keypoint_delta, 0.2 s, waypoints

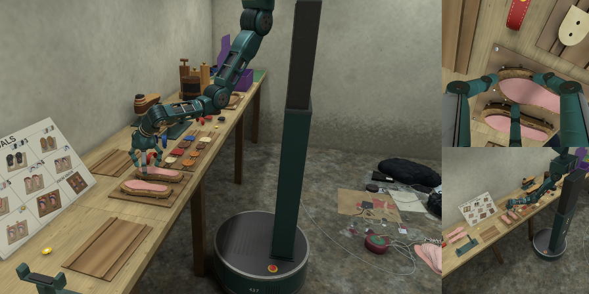R -303 616 1087, -4 100 2, 93 5 -37, 72, tips 0 -43 152, 38 22 152, -40 23 152. Base. Camera 1465, 0 44 90, 100 0 0

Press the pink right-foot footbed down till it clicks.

R501499501495500501502501496t500499500i501500500m501499500 B500500500
